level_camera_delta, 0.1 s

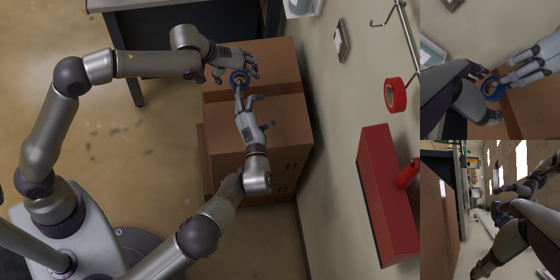R 113 1392 668, 45 42 79, -62 -50 61, 106, tips 17 -12 136, 30 131 130, 5 152 126, -14 75 133. L 29 1337 739, 1 100 0, -97 0 -23, 95, tips 17 -18 137, 30 -129 131, 5 -130 136, -19 -129 130. Camera 2342, -2 93 38, 100 2 0

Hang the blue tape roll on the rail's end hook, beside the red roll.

R501489473496501502500t500500500i502514491m500486509r500500500 L494491528500498500500t500501500i500499499m500500500r500500500
